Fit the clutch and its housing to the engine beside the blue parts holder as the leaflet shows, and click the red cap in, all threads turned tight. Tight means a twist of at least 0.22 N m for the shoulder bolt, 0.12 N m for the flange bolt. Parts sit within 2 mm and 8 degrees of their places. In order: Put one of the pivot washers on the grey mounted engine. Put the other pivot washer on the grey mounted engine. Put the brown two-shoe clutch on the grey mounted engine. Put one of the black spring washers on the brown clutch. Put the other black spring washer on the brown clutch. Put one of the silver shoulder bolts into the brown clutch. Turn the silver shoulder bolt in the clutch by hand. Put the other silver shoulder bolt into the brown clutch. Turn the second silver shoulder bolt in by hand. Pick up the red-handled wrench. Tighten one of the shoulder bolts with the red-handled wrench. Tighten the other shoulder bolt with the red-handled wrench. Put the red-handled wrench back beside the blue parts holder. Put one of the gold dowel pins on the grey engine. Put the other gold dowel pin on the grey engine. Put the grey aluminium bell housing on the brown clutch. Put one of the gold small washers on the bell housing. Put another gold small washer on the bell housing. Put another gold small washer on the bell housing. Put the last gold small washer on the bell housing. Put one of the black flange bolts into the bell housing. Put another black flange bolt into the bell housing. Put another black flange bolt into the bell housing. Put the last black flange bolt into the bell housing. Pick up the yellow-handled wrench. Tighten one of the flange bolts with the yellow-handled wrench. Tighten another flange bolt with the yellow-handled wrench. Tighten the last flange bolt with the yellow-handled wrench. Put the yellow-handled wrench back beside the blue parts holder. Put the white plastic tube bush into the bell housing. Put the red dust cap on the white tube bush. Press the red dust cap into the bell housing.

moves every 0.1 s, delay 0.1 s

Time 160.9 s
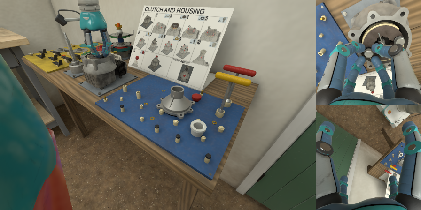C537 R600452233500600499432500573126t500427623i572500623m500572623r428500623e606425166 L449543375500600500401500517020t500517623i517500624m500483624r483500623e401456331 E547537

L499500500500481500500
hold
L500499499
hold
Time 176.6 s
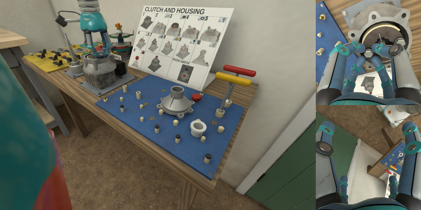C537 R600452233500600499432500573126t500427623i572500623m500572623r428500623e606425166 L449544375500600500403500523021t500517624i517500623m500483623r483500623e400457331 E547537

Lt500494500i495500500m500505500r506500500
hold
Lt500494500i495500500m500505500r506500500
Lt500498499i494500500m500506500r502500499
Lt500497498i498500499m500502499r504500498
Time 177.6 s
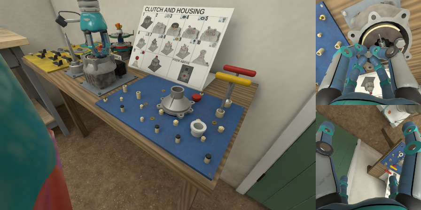C537 R600452233500600499432500573126t500427623i572500623m500572623r428500623e606425166 L449544375500600500403500524010t500512623i512500623m500488623r488500623e401457331 E547537

L500498500500530500500
L500498500500543500500
L500498500500551500500
L500498499499554501500
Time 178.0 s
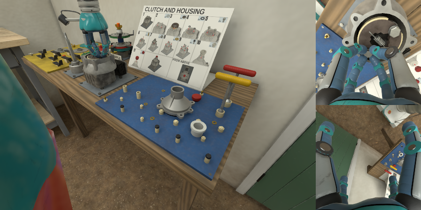C537 R600452233500600499432500573126t500427623i572500623m500572623r428500623e606425166 L449544375500600500427500568010t500512624i512500623m500488623r488500624e400458331 E547537

L500498499499555501500
L500499500500556501500
L500498500500556500500
L500498499499555500500i490500495m500509496r510500495
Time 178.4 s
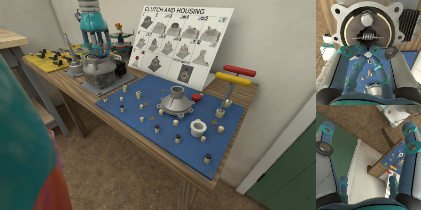C537 R600452233500600499432500573126t500427623i572500623m500572623r428500623e606425166 L449544375500600500499500600010t500512624i512500623m500488623r488500624e400458331 E547537

L500498500499555500500i491500495r509500495
L500498500500555501500
L500498499500556501500
L500498499500556500500
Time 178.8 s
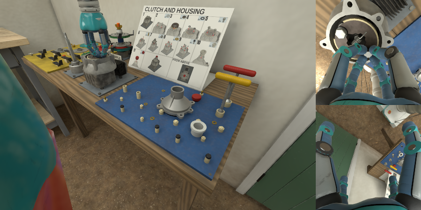C537 R600452233500600499432500573126t500427623i572500623m500572623r428500623e606425166 L449544375500600500572500569010t500511624i512500623m500488623r488500624e400458331 E547537

L500498500499555500500
L500498500499555501500
L500498499500556501500
L499498499500556500500
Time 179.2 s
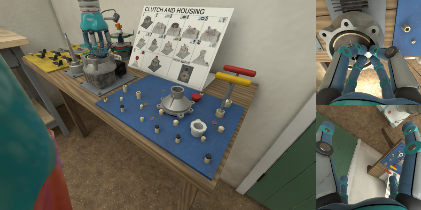C537 R600452233500600499432500573126t500427623i572500623m500572623r428500623e606425166 L449544375500600500600500494010t500511624i512500623m500488623r488500624e400458332 E547537

L499498500499555500500
L500498500499555500500e503496501
L500498500500555501500
L500498500500555501500
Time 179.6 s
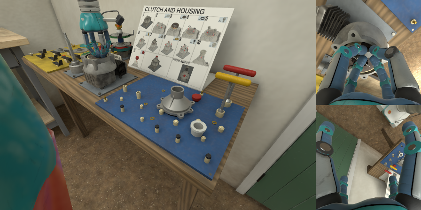C537 R600452233500600499432500573126t500427623i572500623m500572623r428500623e606425166 L449544375500600500564500423010t500512624i512500623m500488623r488500624e401458332 E547537

L500498500499555500500
L500498500499555500500
L500498500500548500500t500492496i490500495m500511494r512500494
L500498499500537500500
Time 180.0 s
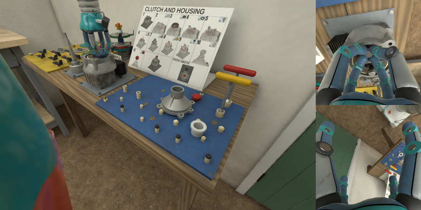C537 R600452233500600499432500573126t500427623i572500623m500572623r428500623e606425166 L449544375500600500490500401010t500512624i512500623m500488623r488500624e401457332 E547537

L500498500500524500500
L500498500500511500500
hold
Lt500491495i489500494m500512493r513500493
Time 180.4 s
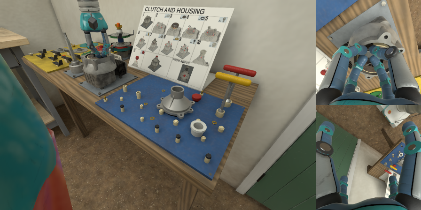C537 R600452233500600499432500573126t500427623i572500623m500572623r428500623e606425166 L449544375500600500461500408010t500512624i512500623m500489623r488500624e401457331 E547537

hold
Lt500495498i494500498m500506497r507500497
Lt500500501i500500501m500500501r500500501
Lt500501500i502500500m500498500r498500500
Lt500502499i503500499m500497499r497500499
Lt500503499i504500499m500496499r497500499
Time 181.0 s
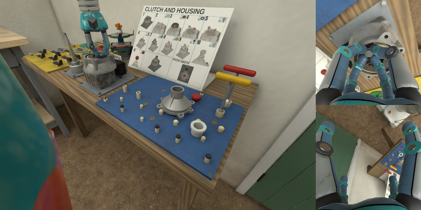C537 R600452233500600499432500573126t500427623i572500623m500572623r428500623e606425166 L449544375500600500461500408013t500514625i513500623m500487623r486500624e401457331 E547537

Lt500504500m500496500r496500500
L499499499t500503500i501500500r497500500
Li501500501r499500500
Lt500500499
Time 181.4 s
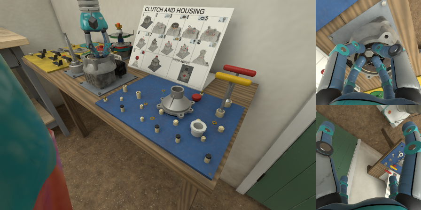C537 R600452233500600499432500573126t500427623i572500623m500572623r428500623e606425166 L449544375500600500461500408021t500518624i516500623m500484623r482500624e401457331 E547537

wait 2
L500495499t500508500i509500500m500492501r492500500
L500492499t500512500i515500499m500488500r488500499
L503489498500497500500i512500500m500489500r490500500
L509489496500494500500i506500500r494500500
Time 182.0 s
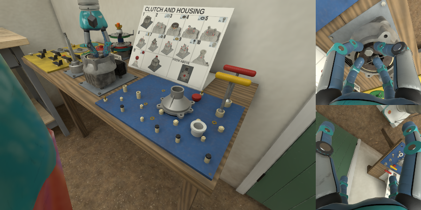C537 R600452233500600499432500573126t500427623i572500623m500572623r428500623e606425166 L449542375500600500461500408033t500524623i523500623m500478623r477500623e400457331 E547537

L522490493500487500500
L534493489500481500500
L545495485500475500500
L551495482501472499500
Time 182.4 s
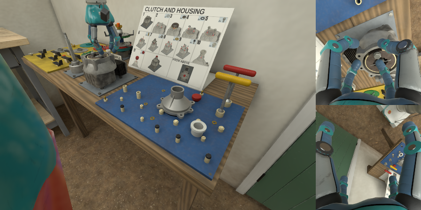C537 R600452233500600499432500573126t500427623i572500623m500572623r428500623e606425166 L458539372500600500479500402045t500529623i529500623m500471623r471500623e403458333 E547537

L546496484501474499500
L537497487500479500500
L531498489500482500500
L530498489500483499500
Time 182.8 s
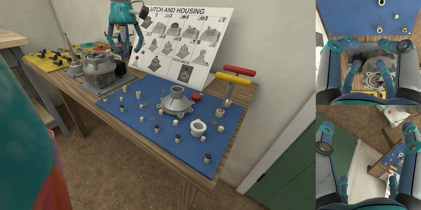C537 R600452233500600499432500573126t500427623i572500623m500572623r428500623e606425166 L477537366500600500515500401045t500529623i529500623m500471623r471500623e411465340 E547537

L536497487500480499500
L545497484500475499500
L555498482500470499500
L560498480500467500500
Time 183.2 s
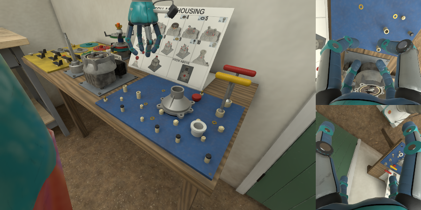C537 R600452233500600499432501573126t500427623i572500623m500572623r428500623e606425166 L494537360500600500544500410045t500529623i529500623m500471623r471500623e423472345 E547537

L559497479500467500500
L554497480501469499500
L543497484500474499500
L534498488500480499500
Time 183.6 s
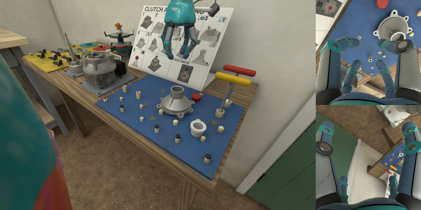C537 R600452233500600499432500573126t500427623i572500623m500572623r428500623e606425166 L518536352500600500580500440045t500529623i529500623m500471623r471500623e445479349 E547537

L529498489500483500500
L531497489500483500500
L539497486500478499500
L547497484501474499500
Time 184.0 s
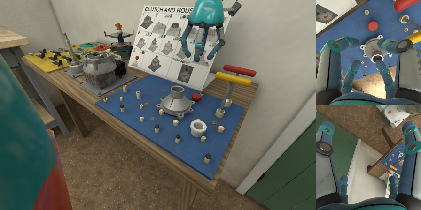C537 R600452233500600499432501573126t500427623i572500623m500572623r428500623e606425166 L533536347499600499593500464045t500529623i529500623m500471623r471500623e460481347 E547537

L547498483501474500500
L542498484500476500500
L530498489500483499500
L518497494500490499500
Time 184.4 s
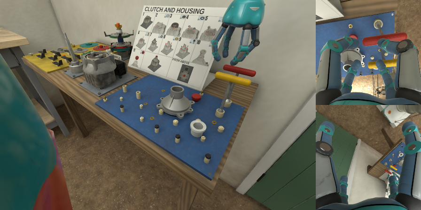C537 R600452233500600499432500573126t500427623i572500623m500572623r428500623e606425166 L552535340499600500600501501045t500529623i529500623m500471623r471500623e479482341 E547537

L509498496500494499500
L504498497
L502498498501499500500
L500498500
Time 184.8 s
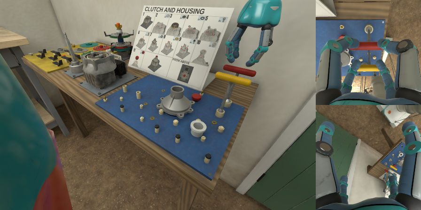C537 R600452233500600499432500573126t500427623i572500623m500572623r428500623e606425166 L558535338500600500599500512045t500529623i529500623m500471623r471500623e485482339 E547537

L499499500500500500500
hold
hold
L499503499
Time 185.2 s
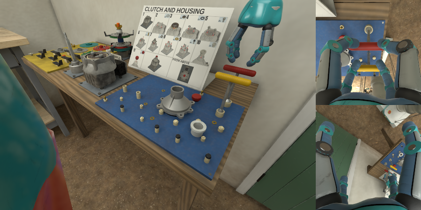C537 R600452233500600499432500573126t500427623i572500623m500572623r428500623e606425166 L558535338500600500599500512045t500529623i529500623m500471623r471500623e485482339 E547537

L499509498
L499514498
L499515498
L499512499
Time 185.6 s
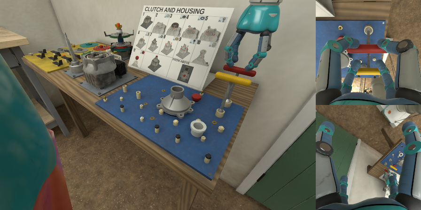C537 R600452233500600499432500573126t500427623i572500623m500572623r428500623e606425166 L558539338500600500599500512045t500529623i529500623m500471623r471500623e485484338 E547537

L499508499
L500503499
hold
hold
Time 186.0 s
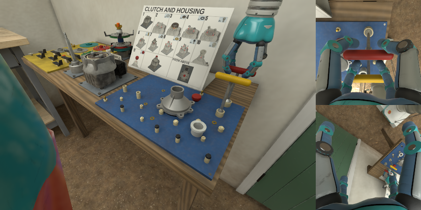C537 R600452233500600499432500573126t500427623i572500623m500572623r428500623e606425166 L558543338500600500599500512045t500529623i529500623m500471623r471500623e485486338 E547537

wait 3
L499498499
hold
hold
Lt500496500i496500500m500504500r505500500
Lt500495500i495500500m500505500
Lt500495500i495500500m500505500r505500500
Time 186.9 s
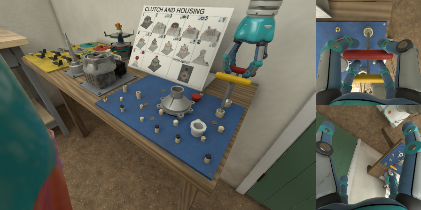C537 R600452233500600499432500573126t500427623i572500623m500572623r428500623e606425166 L558543338500600500599500512044t500528623i529500623m500472623r472500623e485486338 E547537

Lt500495500i495500500m500505500r506500500
Lt500495500i495500500m500505500r505500500
Lt500495500i495500500m500505500r506500500
Lt500495500i495500500m500505500r506500500
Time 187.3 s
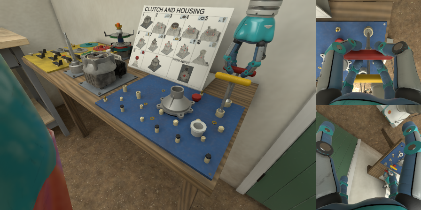C537 R600452233500600499432500573126t500427623i572500623m500572623r428500623e606425166 L558543338500600500599500512031t500522623i523500623m500478623r479500623e485486338 E547537

Lt500495500i495500500m500505500r506500500
Lt500500499i495500500m500505500r501500500
Lt500496498i494500497m500506497r507500497
Lt500488494i484500491m500516491r518500490
Lt500481490i476500484m500524484r527500483
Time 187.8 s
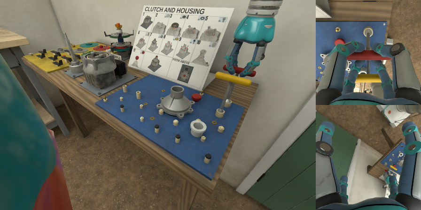C537 R600452233500600499432500573126t500427623i572500623m500572623r428500623e606425166 L558543338500600500599500512023t500519623i518500624m500482624r482500624e485486338 E547537

Lt500481490i475500484m500525484r527500483
Lm500524485
Lt500483490
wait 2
Lt500491496i487500494m500513494r514500493
Lt500500501i499500500m500501500r501500500
Lt500501500i501500500m500499500r499500500
Lt500502499i502500499m500498499r498500499
Lt500503499i503500499m500497499r497500499
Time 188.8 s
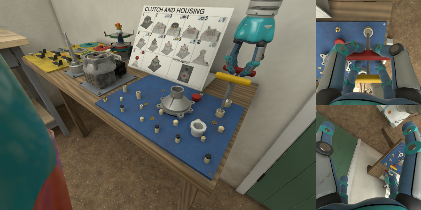C537 R600452233500600499432500573126t500427623i572500623m500572623r428500623e606425166 L558543338500600500599500512023t500518623i518500623m500482623r482500623e485486338 E547537

Lt500508500i508500500m500492500r491500500
Lt500511500i512500500m500488500r487500500
Lt500508500i508500501m500491501r491500500
Lm500496501
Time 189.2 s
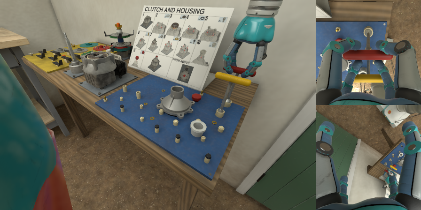C537 R600452233500600499432500573126t500427623i572500623m500572623r428500623e606425166 L558543338500600500599500512041t500527623i527500622m500473622r473500623e485486338 E547537

Lr499500500
hold
hold
L499497500
L499496500
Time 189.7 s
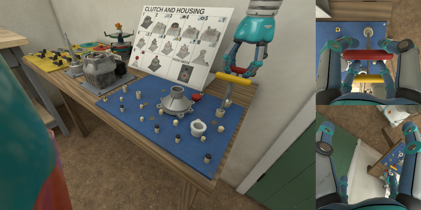C537 R600452233500600499432500573126t500427623i572500623m500572623r428500623e606425166 L558543338500600500599500512045t500529623i529500623m500471623r471500623e485486338 E547537

hold
L500497499
hold
hold
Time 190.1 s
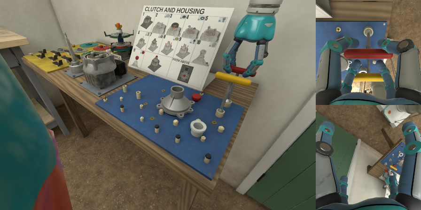C537 R600452233500600499432500573126t500427623i572500623m500572623r428500623e606425166 L558542338500600500599500512045t500529623i529500623m500471623r471500623e485486338 E547537

hold
Lt500496501i495500500m500505500r504500501
hold
Lt500496500i495500500m500505500r505500500
Lt500494500i495500500m500506500r506500500
Lt500494500i495500500m500506500r506500500
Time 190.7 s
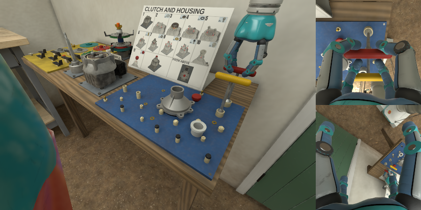C537 R600452233500600499432500573126t500427623i572500623m500572623r428500623e606425166 L558542338500600500599500512036t500525623i525500623m500476623r475500624e485486338 E547537

Lt500495500i495500500m500506500r506500500
Lt500495500i495500500m500506500r506500500
Lt500495500i495500500m500506500r506500500
Lt500498500i499500500m500501500r506500500
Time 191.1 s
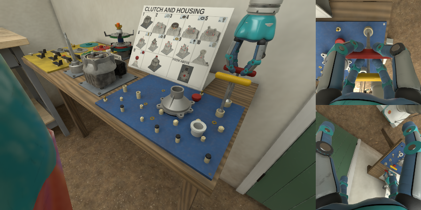C537 R600452233500600499432500573126t500427623i572500623m500572623r428500623e606425166 L558542338500600500599500512023t500519624i519500624m500482624r482500624e485486338 E547537

Lt500496498i494500497m500507497r507500497
Lt500488493i483500491m500518490r516500490
Lt500482490i474500485m500527484r525500484
Lt500481489i473500484m500527483r526500483
hold
Li475500485
hold
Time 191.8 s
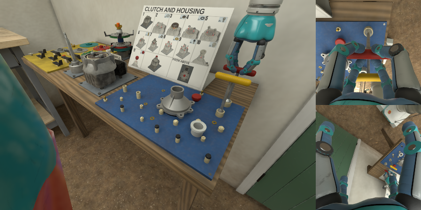C537 R600452233500600499432500573126t500427623i572500623m500572623r428500623e606425166 L558542338500600500599500512018t500516622i517500622m500485623r485500623e485486338 E547537

hold
L499495499
L499491499
L499489500
L499489500
L499489499
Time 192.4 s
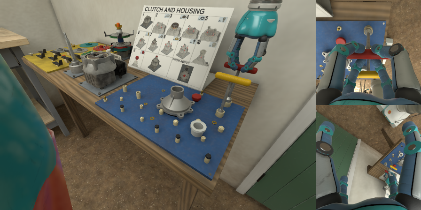C537 R600452233500600499432500573126t500427623i572500623m500572623r428500623e606425166 L558540338500600500599500512018t500516622i517500622m500485623r485500623e485485338 E547537

L499489499500499500500
L494488502500495500500
L487487505500490500500
L474486509500482500500
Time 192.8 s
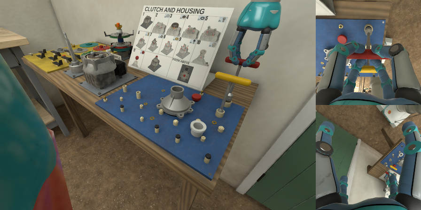C537 R600452233500600499432500573126t500427623i572500623m500572623r428500623e606425166 L557536338500600500599500515018t500516622i517500622m500485623r485500623e484483339 E547537

L463485513500475500500
L455485518500470499500
L452485519500468500500
L457487516500471500500
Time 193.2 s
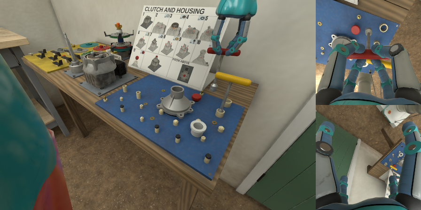C537 R600452233500600499432500573126t500427623i572500623m500572623r428500623e606425166 L543530344501600500588499547018t500516622i517500622m500485623r485500623e470480345 E547537

L465490513500476500500
L469492511500479500500
L469491511500480500500
L462490514500475500500
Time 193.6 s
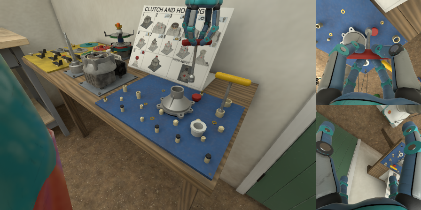C537 R600452233500600499432500573126t500427623i572500623m500572623r428500623e606425166 L527526350501600500564499577018t500516622i517500622m500485623r485500623e454478348 E547537

L454488518500469500500
L446486521500465500500
Re500500500 L442485522500462500500e449478492
L441485522500461500500
